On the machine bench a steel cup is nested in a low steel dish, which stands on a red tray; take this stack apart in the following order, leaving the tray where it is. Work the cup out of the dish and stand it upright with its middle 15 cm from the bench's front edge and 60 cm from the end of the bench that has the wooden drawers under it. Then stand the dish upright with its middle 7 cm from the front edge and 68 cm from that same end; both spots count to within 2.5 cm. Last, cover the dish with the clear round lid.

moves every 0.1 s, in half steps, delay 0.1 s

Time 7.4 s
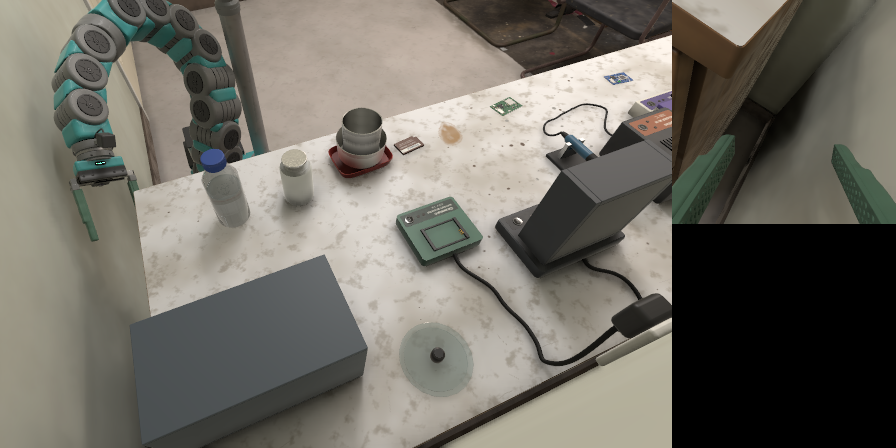C555 R393654352530558424429460442080e378606466

hold
R501496499496492510500
R501488496492480527500
R502476494486466546500
R502462494478452564500
R505452494473444572500
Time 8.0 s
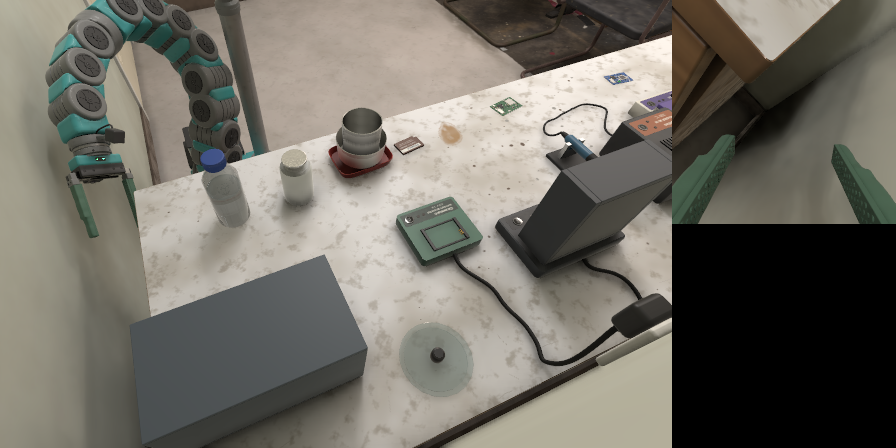C555 R394651352529560425455440434080e377605465

R511450497472440574500
R517448499469438574500
R523444501468438573500
R533450508470436573500
R537450509469436571500
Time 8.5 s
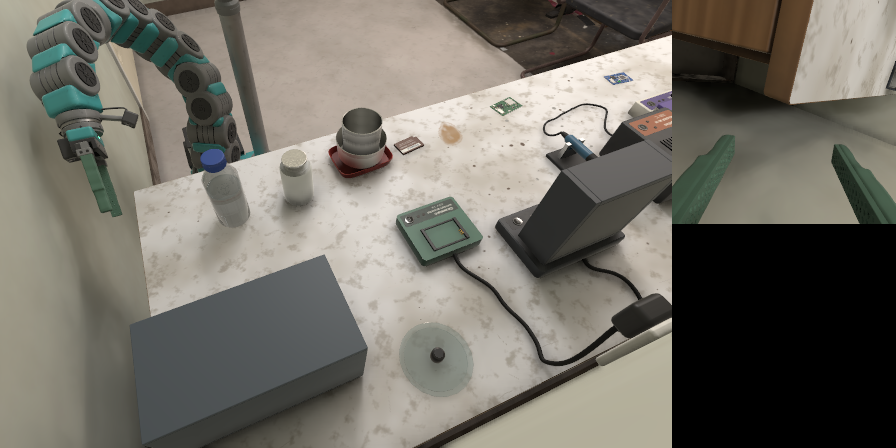C555 R400635353531560426552424460080e369603464

R542452510467436570500e472498483
R549458514469436568500
R555460517467434567500
R561464522466432569500
R568470526466432566500
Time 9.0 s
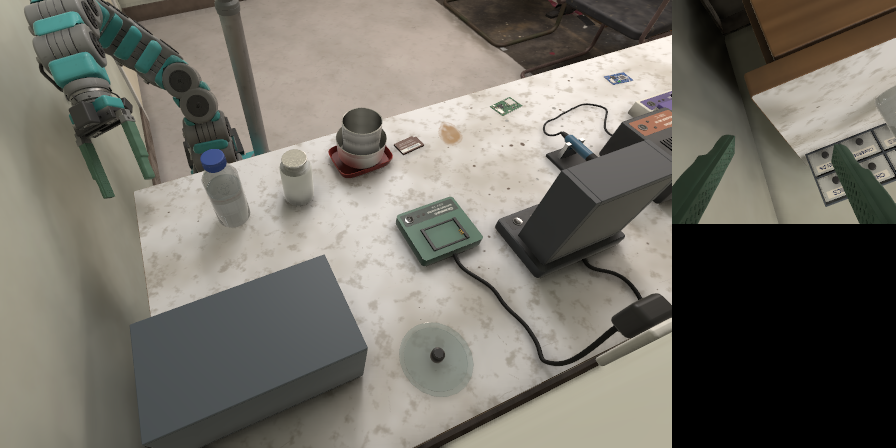C555 R412624357536560428592467520080e364602460

R574474528466432566500
R575478529464430564500
R574478531464430562500
R574478531460430560500
R576478532458430559500
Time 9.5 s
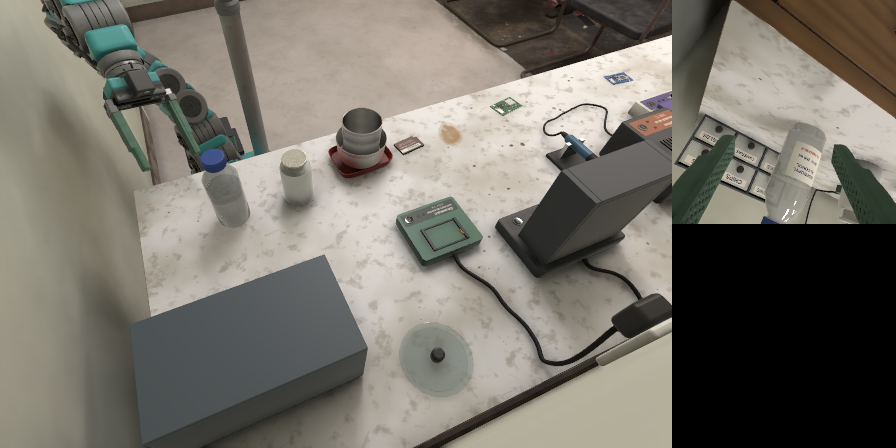C555 R432617365544561434558536573080e363599453

R574480531458430559500
R575480529458428556500
R577480528457428555500
R580484528454430555500e532486448
R582484525452430554500
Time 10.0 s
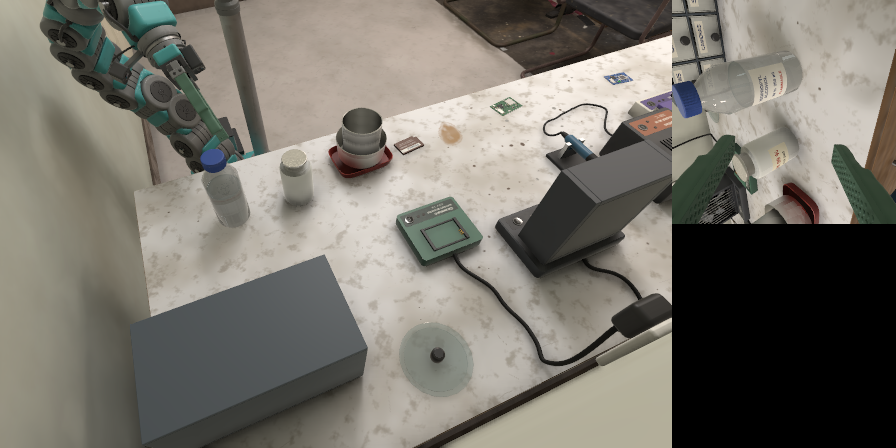C555 R452611374552563442475576560080e367594441

R584484523451428553500
R584484526448428550500
R582484528448428547500
R582484528448428547500
R584484529445428547500
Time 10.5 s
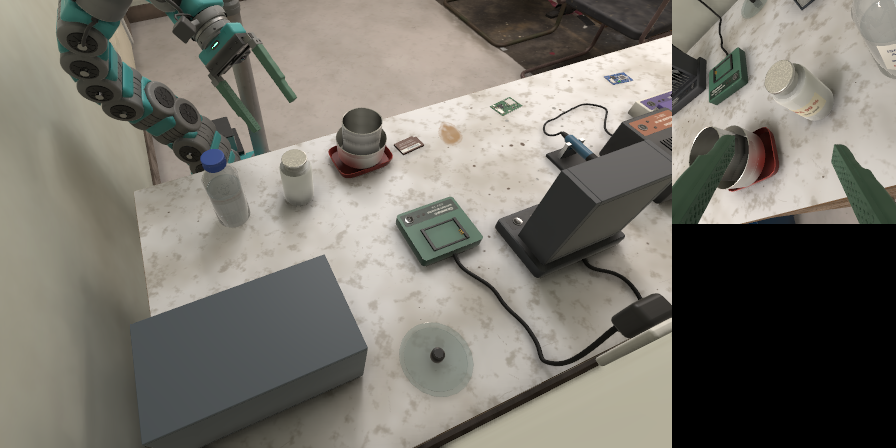C555 R475606381558564450422560486080e380590429

R584484532445430544500
R581484532446430540500
R570488527452440533500
R551492521463458523500
R528494514480476514500
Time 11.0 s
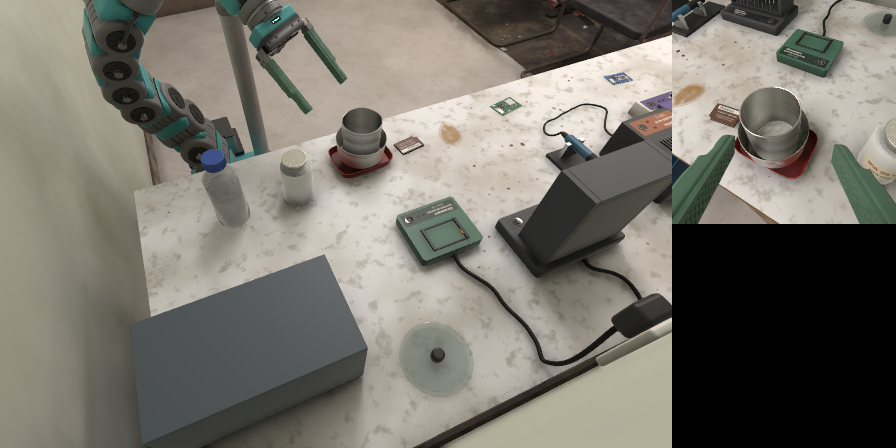C555 R497603389562565456438508422080e399587423

R507496504493490505500
hold
R497500500499500499500
hold
R505506494
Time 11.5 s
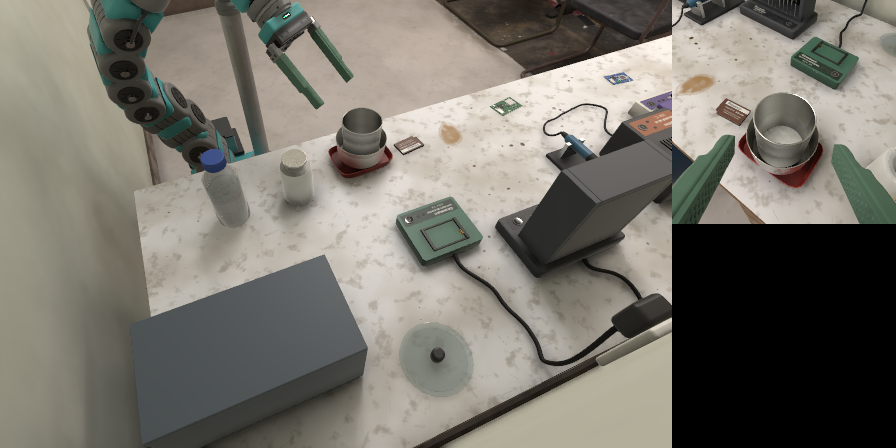C555 R499602390563564457443500418080e402586423

R518518486
R531534477
R542544471
R541544469
R535538475e525520474
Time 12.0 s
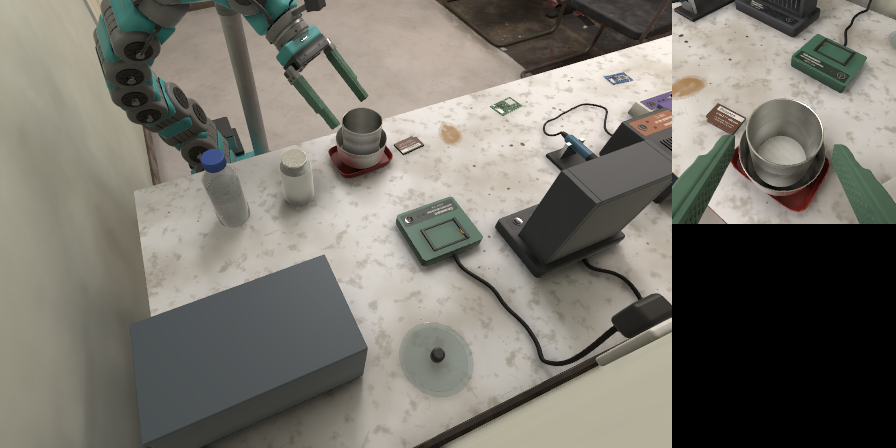C555 R508612384563565457443500418080e408590419

R527528481
R520524486
R511514491
R503504497
hold
